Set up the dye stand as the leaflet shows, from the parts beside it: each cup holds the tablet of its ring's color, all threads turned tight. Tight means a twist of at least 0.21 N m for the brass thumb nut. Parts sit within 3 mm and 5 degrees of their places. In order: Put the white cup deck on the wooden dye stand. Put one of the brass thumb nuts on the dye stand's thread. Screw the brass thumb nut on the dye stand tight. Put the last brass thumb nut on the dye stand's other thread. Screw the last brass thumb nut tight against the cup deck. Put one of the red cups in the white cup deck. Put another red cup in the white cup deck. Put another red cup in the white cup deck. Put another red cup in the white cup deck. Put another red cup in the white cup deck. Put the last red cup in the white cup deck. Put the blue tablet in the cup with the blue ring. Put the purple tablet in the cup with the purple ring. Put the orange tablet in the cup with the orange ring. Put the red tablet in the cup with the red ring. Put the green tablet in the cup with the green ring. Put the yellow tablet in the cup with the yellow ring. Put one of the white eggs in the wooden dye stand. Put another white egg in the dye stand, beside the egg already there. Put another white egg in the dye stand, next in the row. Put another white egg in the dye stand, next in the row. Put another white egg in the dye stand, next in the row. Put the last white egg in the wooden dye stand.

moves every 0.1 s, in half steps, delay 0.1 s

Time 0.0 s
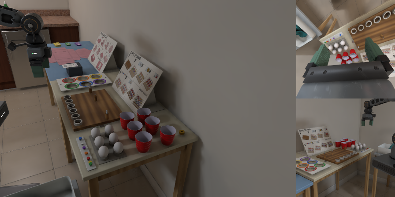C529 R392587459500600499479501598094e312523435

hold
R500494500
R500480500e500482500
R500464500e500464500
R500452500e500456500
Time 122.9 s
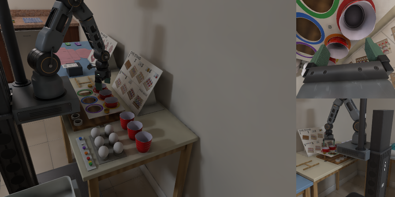C529 R443642537500600500530500595094e412518512

R559496410498506500500
R559496410500506500500
R559498410500506498500
R559498410498506498500
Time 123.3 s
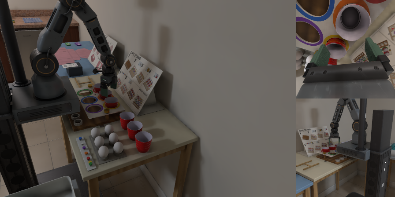C529 R454641519500600501534499594094e417517502

R559500410498506500500
R559500410498506500500
R559500410498506498500
R559500412498506498500
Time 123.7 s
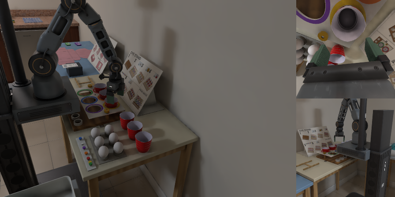C529 R466641500500600500538500593094e423518492

R559502412500506500500
R561504409500506500500
R561504409498506498500
R559504410498506498500
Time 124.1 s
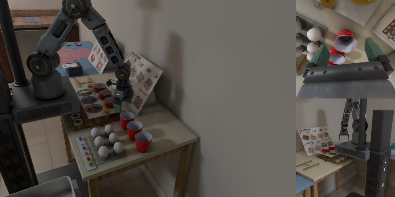C529 R479642480500600500542500591094e430522483

R559504410498506500500
R561504409500506500500
R561506411500506500500
R559508412498506498500
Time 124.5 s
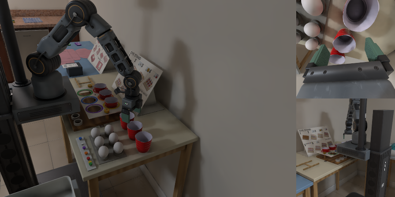C529 R491643460500600500546500589094e436529473

R557510412498506498500
R556512417500506500500
R543516434500504500500
R529516455
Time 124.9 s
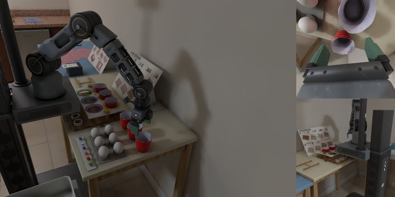C529 R502645442499600500550500587094e443539464

R516510478498502498500
hold
hold
hold
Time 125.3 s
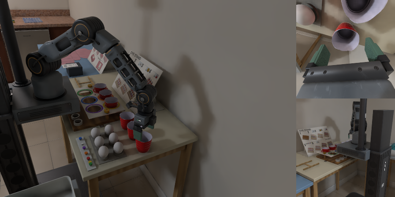C529 R504647440500600499550501586094e444541463

R500524500
R500548500
R500550500
R500534500
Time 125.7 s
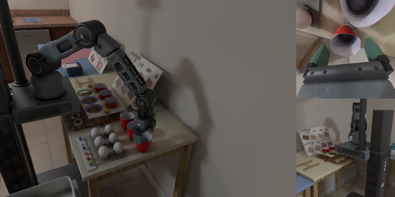C529 R504654439500600499550501586094e447546462

R498518500
hold
hold
R500498500500500500478
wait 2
